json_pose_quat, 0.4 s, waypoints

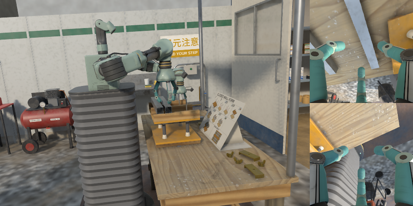R 351 -424 313, 0 0 -100, -82 -57 0, 60, tips 0 -38 146, 32 19 147, -33 19 146. L 555 282 124, -1 2 -100, 20 -98 -3, 74, tips 0 45 147, 39 -22 146, -39 -22 147. Base. Camera 196 -1529 537, 8 97 -21, 99 -10 -7
{"right": {"position": [0.351, -0.424, 0.313], "rotation": [0.001, -0.885, 0.465, -0.002], "gripper": 0.060, "thumb": [0.000, -0.038, 0.146], "index": [0.032, 0.019, 0.147], "middle": [-0.033, 0.019, 0.146]}, "left": {"position": [0.555, 0.282, 0.124], "rotation": [0.013, -0.995, -0.102, 0.004], "gripper": 0.074, "thumb": [0.000, 0.045, 0.147], "index": [0.039, -0.022, 0.146], "middle": [-0.039, -0.022, 0.147]}, "base": [0.000, 0.000, 0.000]}

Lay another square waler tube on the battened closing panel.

{"right": {"gripper": 0.059, "thumb": [0.000, -0.038, 0.147], "index": [0.033, 0.019, 0.147]}, "left": {"position": [0.555, 0.286, 0.002], "rotation": [0.000, -1.000, -0.014, -0.001], "index": [0.039, -0.023, 0.146]}}
